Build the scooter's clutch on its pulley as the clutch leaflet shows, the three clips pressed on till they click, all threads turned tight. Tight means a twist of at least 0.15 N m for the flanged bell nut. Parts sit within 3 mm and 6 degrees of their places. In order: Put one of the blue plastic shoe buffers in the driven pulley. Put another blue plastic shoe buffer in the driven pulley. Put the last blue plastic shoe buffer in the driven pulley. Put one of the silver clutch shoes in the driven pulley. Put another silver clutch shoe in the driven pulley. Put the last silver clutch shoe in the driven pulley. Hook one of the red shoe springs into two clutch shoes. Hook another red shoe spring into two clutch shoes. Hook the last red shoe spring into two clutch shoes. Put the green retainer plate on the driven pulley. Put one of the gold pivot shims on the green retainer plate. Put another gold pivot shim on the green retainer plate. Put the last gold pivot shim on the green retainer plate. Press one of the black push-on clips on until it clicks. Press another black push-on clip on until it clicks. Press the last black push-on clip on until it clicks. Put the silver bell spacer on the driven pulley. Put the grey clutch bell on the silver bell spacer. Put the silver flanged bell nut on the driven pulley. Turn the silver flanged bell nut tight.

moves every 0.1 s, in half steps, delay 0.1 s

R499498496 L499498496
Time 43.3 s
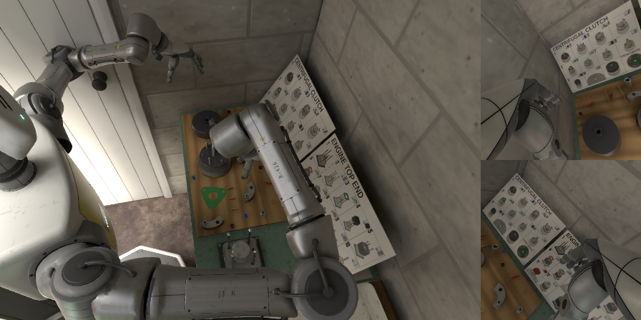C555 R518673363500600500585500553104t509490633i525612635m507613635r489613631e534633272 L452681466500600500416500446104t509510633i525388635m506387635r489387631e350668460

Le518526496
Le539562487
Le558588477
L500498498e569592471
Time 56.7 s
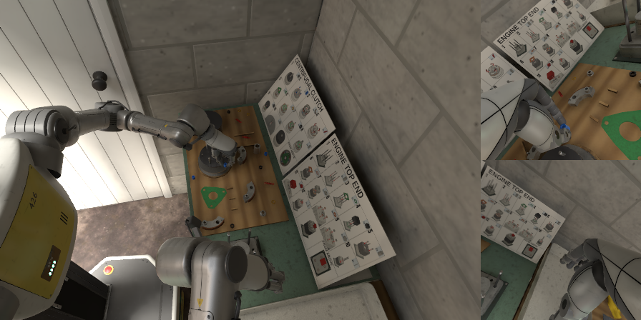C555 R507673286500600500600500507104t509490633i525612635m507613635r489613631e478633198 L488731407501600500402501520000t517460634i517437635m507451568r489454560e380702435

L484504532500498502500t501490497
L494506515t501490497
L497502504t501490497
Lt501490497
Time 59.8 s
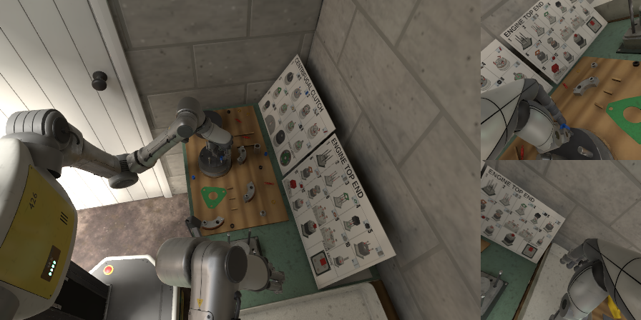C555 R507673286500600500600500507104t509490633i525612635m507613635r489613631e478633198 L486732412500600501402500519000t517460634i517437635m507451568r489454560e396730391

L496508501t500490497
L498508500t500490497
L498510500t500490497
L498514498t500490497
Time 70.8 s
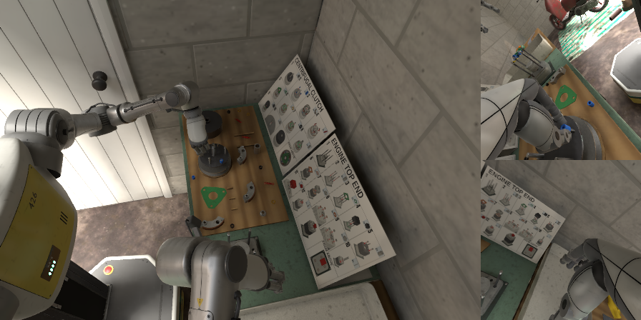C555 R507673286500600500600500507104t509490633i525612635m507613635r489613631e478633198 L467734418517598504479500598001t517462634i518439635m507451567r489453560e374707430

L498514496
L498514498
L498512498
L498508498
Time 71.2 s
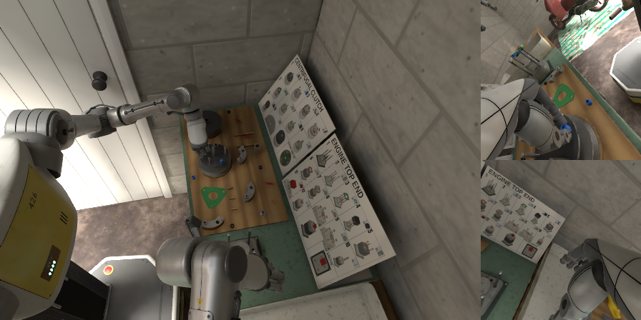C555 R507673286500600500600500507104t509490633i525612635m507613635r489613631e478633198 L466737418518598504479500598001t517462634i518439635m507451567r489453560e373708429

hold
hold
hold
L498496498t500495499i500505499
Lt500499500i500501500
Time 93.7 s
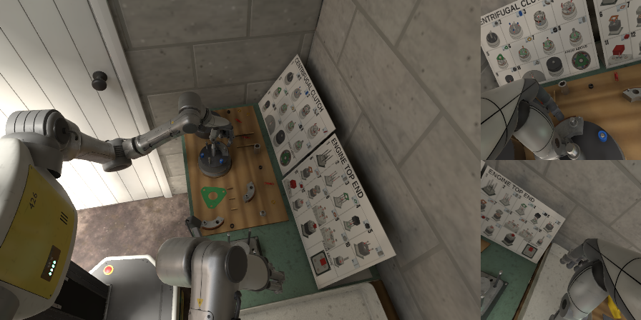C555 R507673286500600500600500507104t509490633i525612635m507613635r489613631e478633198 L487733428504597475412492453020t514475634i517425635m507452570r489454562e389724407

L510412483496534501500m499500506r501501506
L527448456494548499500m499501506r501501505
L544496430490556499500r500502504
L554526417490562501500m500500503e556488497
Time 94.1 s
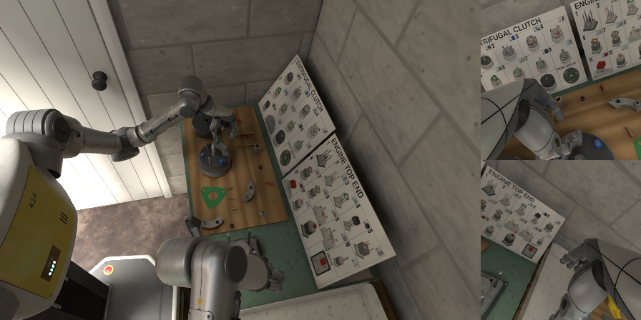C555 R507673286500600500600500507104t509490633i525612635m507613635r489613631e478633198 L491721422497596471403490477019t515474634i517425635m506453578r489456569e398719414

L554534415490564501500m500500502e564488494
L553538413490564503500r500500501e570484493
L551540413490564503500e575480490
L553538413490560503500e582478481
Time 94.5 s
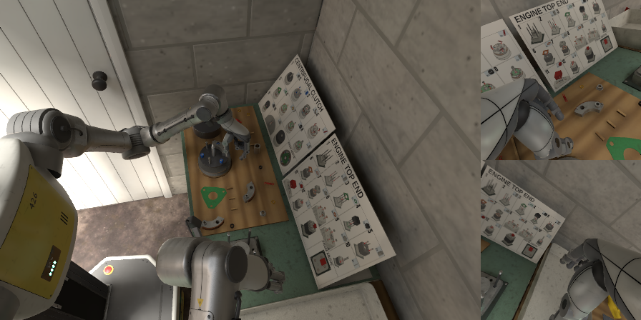C555 R507673286500600500600500507104t509490633i525612635m507613635r489613631e478632198 L501728405481593470403487522019t515474634i517425635m507453580r489457571e411716413

L553538413492554503500
L548536417494542503500
L539536428496528502500
L526534452498514500500
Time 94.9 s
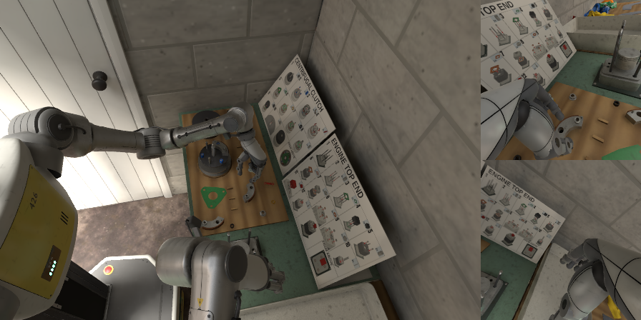C555 R507673286500600500600500507104t509490633i525612635m507613635r489613631e478632198 L511736388468591474417487555019t515474634i517425635m507453580r489457571e426712408

L513532474
L503520492
hold
hold
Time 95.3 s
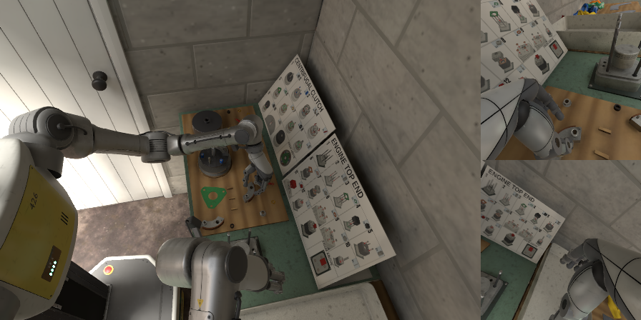C555 R507673286500600500600500507104t509490633i525612635m507613635r489613631e478632198 L514742383467591475420487558019t515474634i517425635m507453580r489457571e427712405

hold
L498516498502498498500t500501500i500499500
L498532500
L498538500
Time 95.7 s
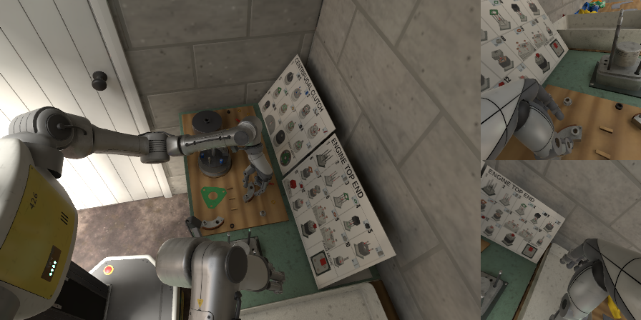C555 R507673286500600500600500507104t509490633i525612635m507613635r489613631e478632198 L514745383468591475419487557020t514475634i517424635m507453580r489457572e426714405

L500532500
L500526498
L498518498
L498508498
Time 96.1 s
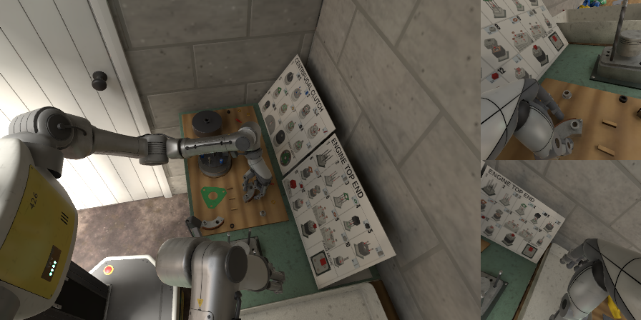C555 R507673286500600500600500507104t509490633i525612635m507613635r489613631e478632198 L514751383468591475419487557020t514475634i517423635m507453580r489457572e426714404

hold
L498498500
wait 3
Lt500497500i499503500
Lt501496500i500504500
Li500504500
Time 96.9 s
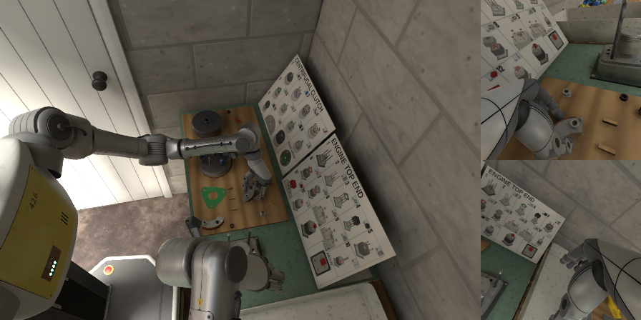C555 R507673286500600500600500507104t509490633i525612635m507613635r489613631e478632198 L514752384468591475419487557017t515473634i516425635m507453580r489457572e425714404

Lt501497500i500505500
Lt501497500i500505500
Lt500500501i500505500
Lt500496499i500506498r500500499
Lt501484496i502515495m500500497r500500497
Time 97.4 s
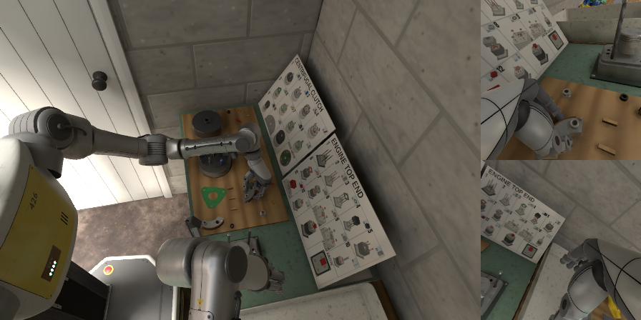C555 R507673286500600500600500507104t509490633i525612635m507613635r489613631e478632198 L514752384468591475419487557014t515472634i517429636m507453580r489457571e425714404

Lt503473491i504524491
Lt502472490i504525490m500500496r500500497
L498494498t503472490i504526490m500500497r500500497
L498488498t502473490m500500497r500500497
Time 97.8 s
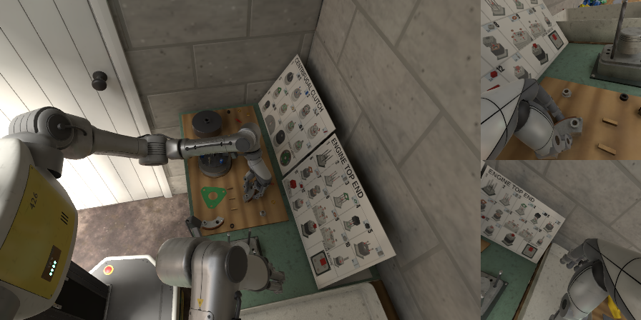C555 R507673286500600500600500507104t509490633i525612635m507613635r489613631e478632198 L514752384468591475419487557011t515469634i516431635m507453576r489457567e425715404

L498472498t503473491m500500497r500500497
L498448498500504500500t502473491m500500497r500499497
L491428505500516500500t502473491m500500497r500499497
L478418515500532500500t502473490m500500497r500499497
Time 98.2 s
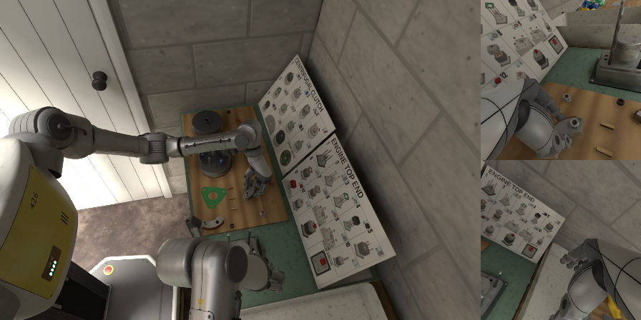C555 R507673286500600500600500507104t509490633i525612635m507613635r489613631e478632198 L514743384467592476421487560011t515469634i517431635m507453572r489456564e427712406

L459426527502548500500t502473490m500500497e516446560
L442444538502558498500t502473490m500499497r500499498e501430589
L431460547502562500500t502473490e491418600
L427468548500562500500t502474490m500499498r500498499e488414592
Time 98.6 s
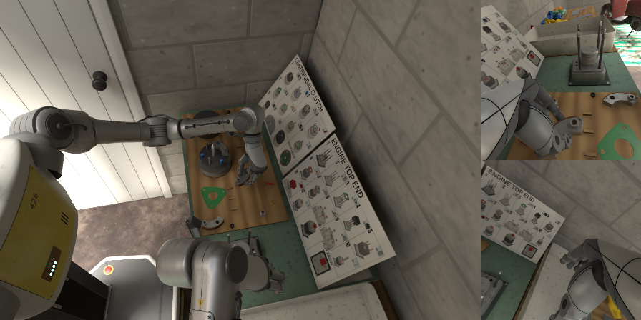C555 R507673286500600500600500507104t509490633i525612635m507613635r489613631e478632198 L503732391463592492449487585011t515468634i517430635m507452569r489455561e426700422

L425470548500562500500t502474490m500499499e487408584
L424468550500560500500t502474491e484404579
L424468550500554500500t502474491e481408569
L426470550500544500500t502474491e473422556
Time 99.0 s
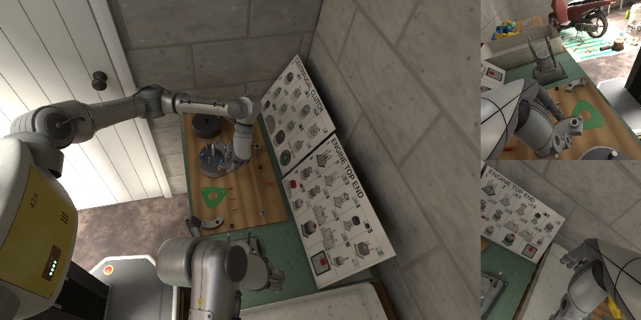C555 R507673286500600500600500507104t509490633i525612635m507613635r489613631e478633198 L489726402464593508487486598011t515468634i517430635m507451567r489453560e422682438

L439482540500528502500t502474491e475440539
L459500527500512502500t502474491e481462525
L479508513t502474491
L490506503t502474491
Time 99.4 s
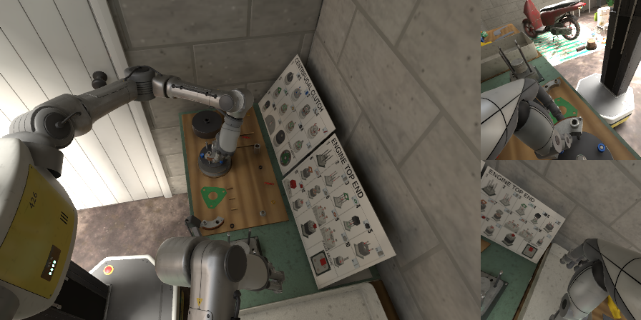C555 R507673286500600500600500507104t509490633i525612635m507613635r489613631e478633198 L480725408465593513500486599012t515469634i517430635m507451567r489453560e416673445

Lt502474491
Lt502474491
Lt502474491
L498496498t502474490
L500496498500502500500t502474490
L500498500494502503500t501474491
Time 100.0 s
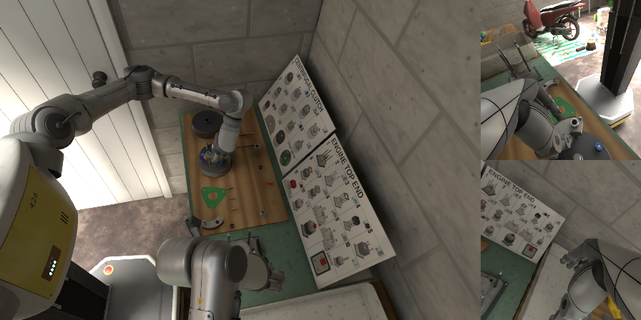C555 R507673286500600500600500507104t509490633i525612635m507613635r489613631e478632198 L479726409464593513500486599011t515469634i517430635m507451567r489453560e416673445

L502502502491504505500t501474491
L500504502t501474491
L500508498t501474491
L496512497t501474491
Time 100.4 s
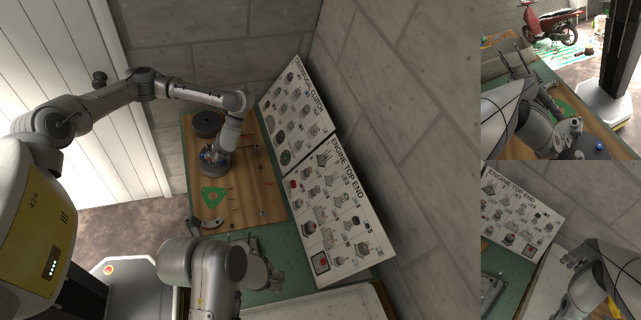C555 R507673286500600500600500507104t509490633i525612635m507613635r489613631e478632198 L480727409462592509502491600012t515469634i517430635m507451567r489453560e417674444

L496516497t501474491
L496518499t501474490
L498520498t501474491
L498518498t501474491
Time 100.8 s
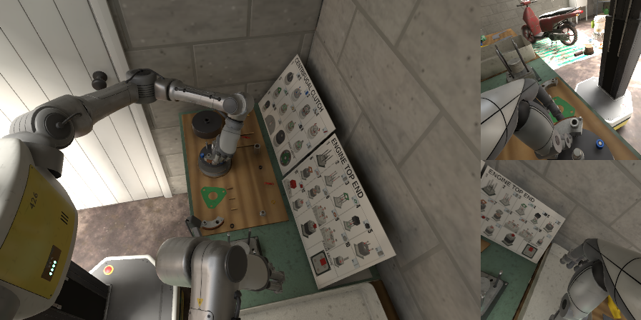C555 R507673286500600500600500507104t509490633i525612635m507613635r489613631e478632198 L480731409462592509502491600012t515469634i517430635m507451567r489453560e417676443

L498514498t501474491
L500512498t501474491
L500512498t501474491
L500512498t501474491
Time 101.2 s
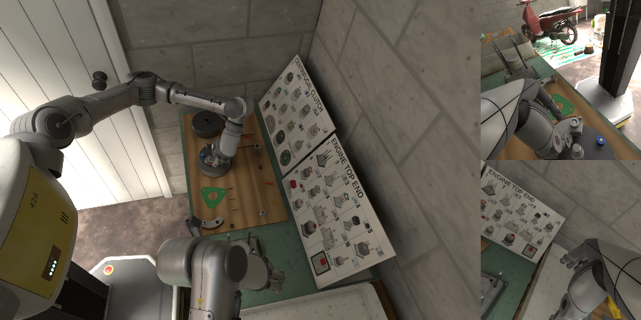C555 R507673286500600500600500507104t509490633i525612635m507613635r489613631e478632198 L480735409462592509502491600011t515469634i517430635m507451567r489453560e418678442

L498510498t501474491
L498506498t501474491
Lt501474490
Lt501474490
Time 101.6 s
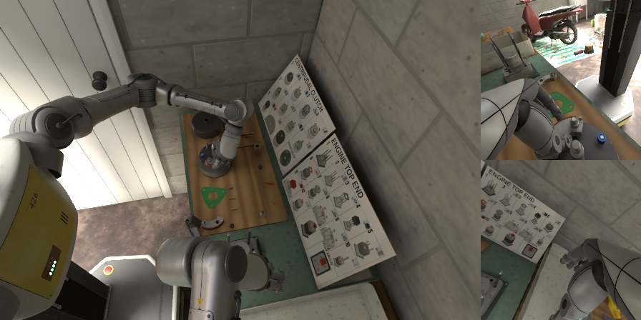C555 R507673286500600500600500507104t509490633i525612635m507613635r489613631e478632198 L480737409462592510502491600012t515469634i517431635m507451567r489453560e417679442

Lt501474491
Lt500480494i503521493
Lt500493498i501507498
Lt500501500i500499500
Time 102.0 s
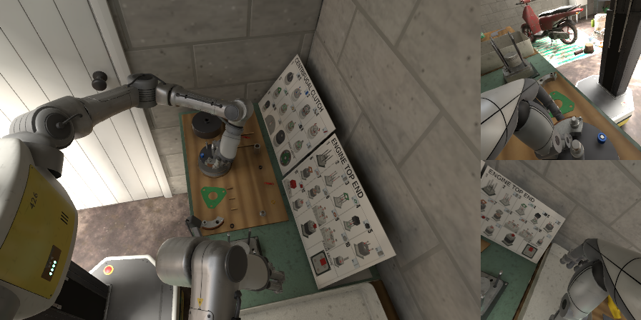C555 R507673286500600500600500507104t509490633i525612635m507613635r489613631e478632198 L480737409462592510502490600012t515469634i516430635m507451567r489453560e417679442

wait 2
Lt500501500i501500500
Lt499502500i500498500
Lt499503500i500497500
Lt500502500
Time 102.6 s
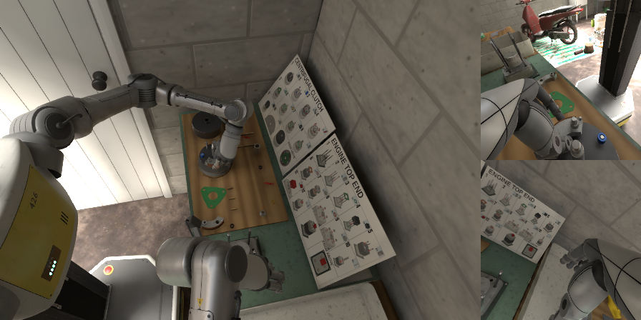C555 R507673286500600500600500507104t509490633i525612635m507613635r489613631e478632198 L480737409462592510502490600017t515472634i517427635m507451567r489453560e417679442

Li500499500m500501505r500502504
L498492498m500501506r500503507
L498466498m500500506r500503507
L499440490m500500504r500501506
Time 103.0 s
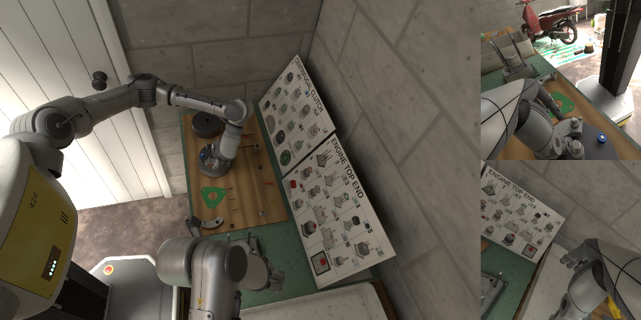C555 R507673286500600500600500507104t509490633i525612635m507613635r489613631e478632198 L480736409462592510502490600018t515473634i517425635m507452572r489456566e417678442

L496440456r500500504
L496460418500502502500m500500502
L495490394m500500502
L496512386502502502500m500500502r500500501
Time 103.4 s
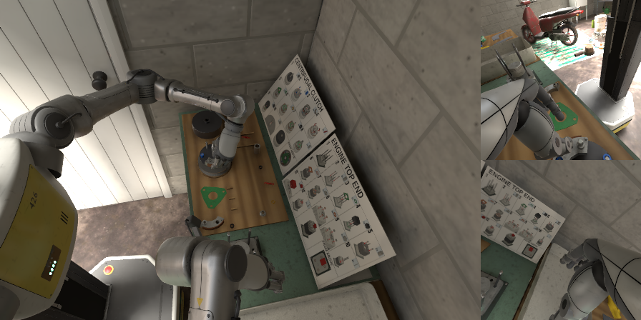C555 R507673286500600500600500507104t509490633i525612635m507613635r489613631e478632198 L480726399462592511503490599018t515473634i517425635m507452576r489456570e420677441

L493526384m500500502
L493530382502502500500m500500502
L493530382500502500500m500500502
L495528384500502500500m500500502
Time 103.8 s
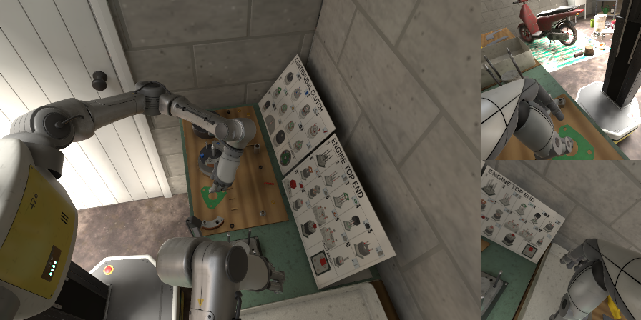C555 R507673286500600500600500507104t509490633i525612635m507613635r489613631e478632198 L479732375462591513505488599018t515473634i517425635m507453578r489456571e427686433

L494530392500502500500
L494530404m500500501
L495532432500500500500
L497530460
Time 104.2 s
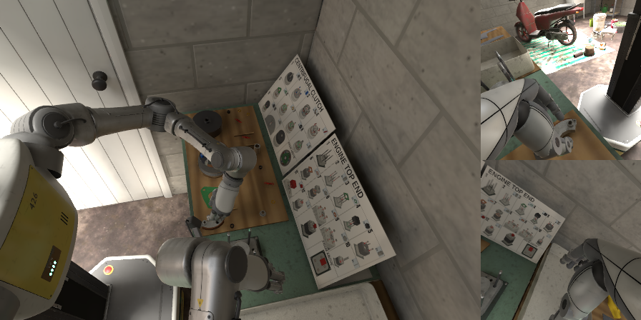C555 R507673286500600500600500507104t509490633i525612635m507613635r489613631e478632198 L478738354461591514506487599018t515473634i517425635m507453580r489456571e433694423

L496520484
hold
hold
hold
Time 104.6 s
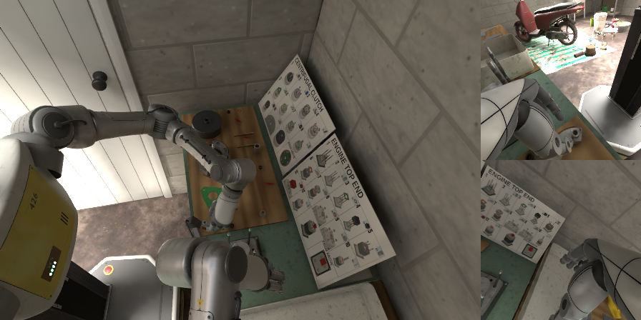C555 R507673286500600500600500507104t509490633i525612635m507613635r489613631e478632198 L478742351461591514506487599018t515473634i517425635m507453580r489456571e433695421

hold
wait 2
L498500502
hold
hold
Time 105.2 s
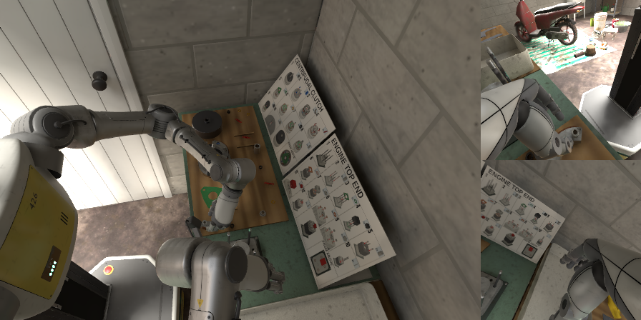C555 R507673286500600500600500507104t509490633i525612635m507613635r489613631e478632198 L478742351461591514506488599018t515473634i517425635m507453580r489456571e433695422

hold
L500516498t500502500i500498500
L500532498
L498540498
L498534500
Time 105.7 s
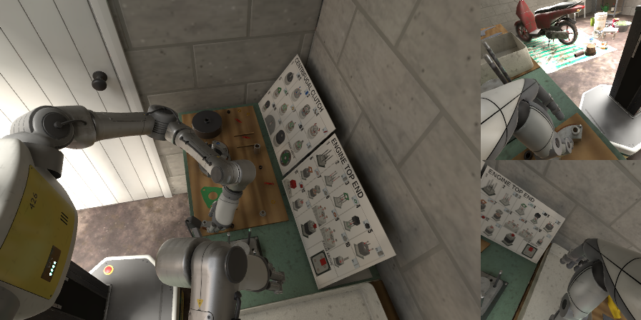C555 R507673286500600500600500507104t509490633i525612635m507613635r489613631e478632198 L478746351461591514506488599021t514475634i517424635m507453580r489456571e432697420

L498526500
L498518500
L498510498
L498502498
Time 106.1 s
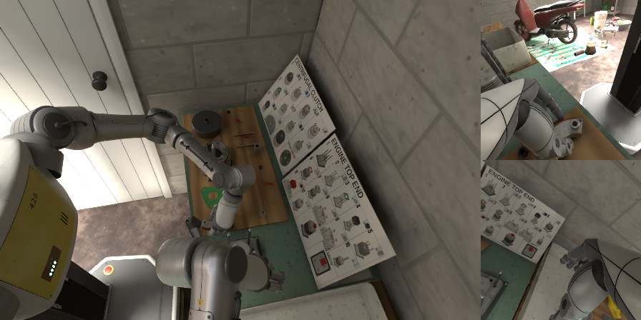C555 R507673286500600500600500507104t509490633i525612635m507613635r489613631e478632198 L478752351461591514506487599021t514475634i517423635m507453580r489456571e431699419

hold
hold
Lt500497500i499503500
Lt501496500i500505500
Li500505500
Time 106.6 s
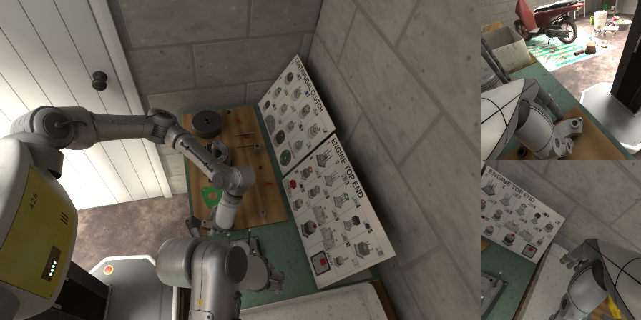C555 R507673286500600500600500507104t509490633i525612635m507613635r489613631e478632198 L478752351461591514506488599018t515473634i516426636m507453580r489456571e431699419

Lt500497501i500505500
Lt501497500i500505500
Lt500499500i500503500
Lt500491497i501510497m500500499r500500499
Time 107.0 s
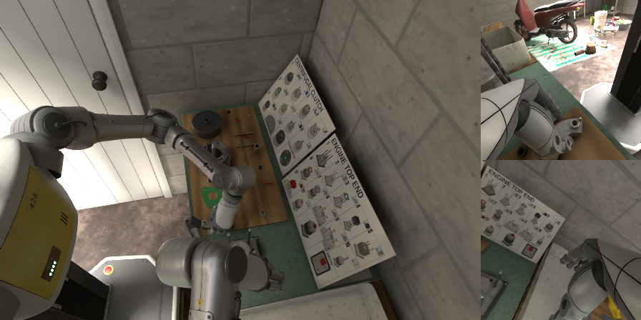C555 R507673286500600500600500507104t509490633i525612635m507613635r489613631e478632198 L478752351461591514506488599014t515472634i516429636m507453580r489456571e431699419

Lt502480494i503520493m500500496r500500497
Lt503471490i505527489
Lt503472491m500500497r500500497
L498494498t502472490i503526489m500500497r500500497
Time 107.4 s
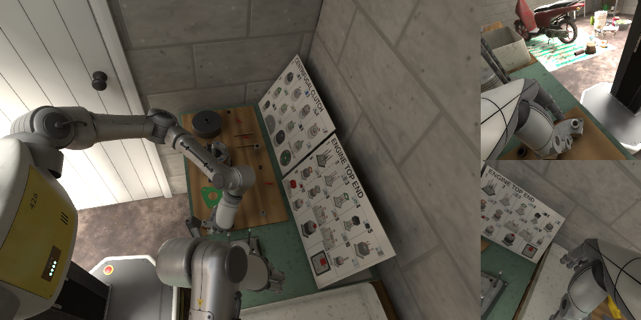C555 R507673286500600500600500507104t509490633i525612635m507613635r489613631e478632198 L478752351461591514506488599011t515469634i521431636m507453576r489456568e431699419

L498488498t502473491i500527489m500500497r500500497
L497472506t503473491m500500497r500499497
L496450519t503473490m500500497r500499497
L493436543500514498500t503473490m500500497r500499497
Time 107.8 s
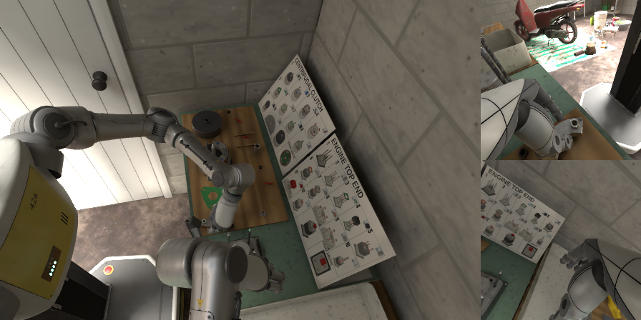C555 R507673286500600500600500507104t509490633i525612635m507613635r489613631e478632198 L478747353461591514506488599011t515469634i516431635m507452572r489456564e431697421

L487434570500536498500t503473490m500500497r500499497
L483442587500556500500t503473490m500500497
L483450589502566500500t503473490m500499498r500499498e530422532
L484456581502568500500t503473491m500499498e539400535
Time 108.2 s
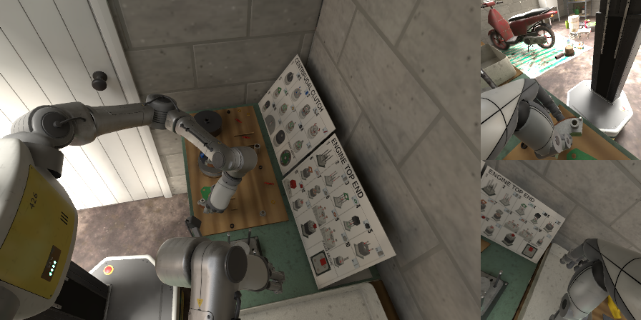C555 R507673286500600500600500507104t509490633i525612635m507613635r489613631e478632198 L475735369470592525538487592011t515469634i516431635m507452569r489454561e434685429

L486458576502570500500t503474491r500499499e541388533
L483460571500570502500t503474491e534392526
L483460571500570500500t503473490e527394521
L485462568500570500500t503473490e518400518
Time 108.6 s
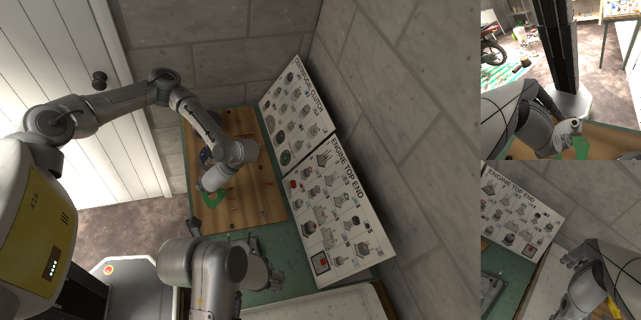C555 R507673286500600500600500507104t509490633i525612635m507613635r489613631e478632198 L473728384486592536576487563012t515469634i517431635m507451567r489453560e439663436

L485464568500570500500t503473490e512404515
L485464568502570500500t503473491e506404513
L483462571502568500500t502473491e494412515
L481462573500570502500t502474491e478426521
